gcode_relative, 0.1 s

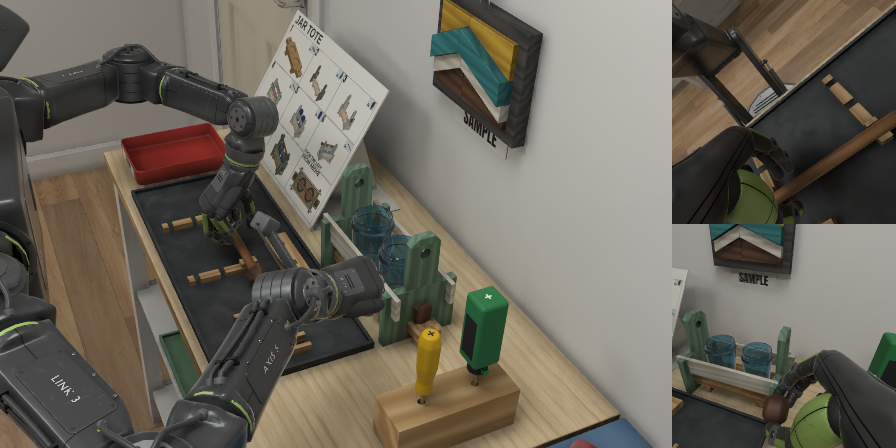R 488 -150 166, 11 58 -81, 98 9 20, 23, tips 16 27 124, 23 67 125, 6 64 125, -10 43 56, -22 42 51. L 416 186 64, 34 2 -94, 94 8 34, 29, tips 15 -25 124, 24 -69 126, 6 -69 125, -10 -40 66, -22 -39 60. Base. Camera 167 -993 916, 28 77 -57, 94 -33 2

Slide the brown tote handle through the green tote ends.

T1 G91 G1 X0.0 Y0.0 Z0.0 A0.0 B0.0 C0.0 S8.1
T2 G91 G1 X-1.1 Y0.5 Z-5.9 A0.0 B0.0 C0.0 S29.6
